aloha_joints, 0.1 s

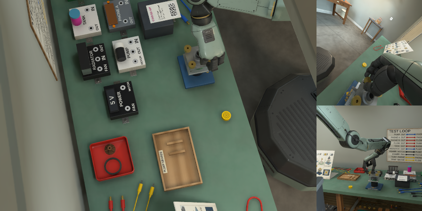R joints 46 35 52 32 -107 -119, 507 -312 148, 0 0 -100, 23 97 0, 15, tips 19 39 148, 31 73 150, 8 72 150, -14 51 68. Torso joints 825. Base. Camera 1046 186 1591, -20 -29 -94, -84 54 1
[0.807, 0.617, 0.907, 0.557, -1.868, -2.073, 0.13, 0.019, 0.039, 0.148, 0.031, 0.073, 0.150, 0.008, 0.072, 0.150, -0.014, 0.051, 0.068, 0.825, 0.000, 0.000, 0.000]

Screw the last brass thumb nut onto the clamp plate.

[0.807, 0.619, 0.895, 0.555, -1.859, -2.079, 0.00, 0.019, 0.051, 0.145, 0.030, 0.066, 0.148, 0.007, 0.068, 0.148, -0.014, 0.051, 0.068, 0.826, 0.000, 0.000, 0.000]
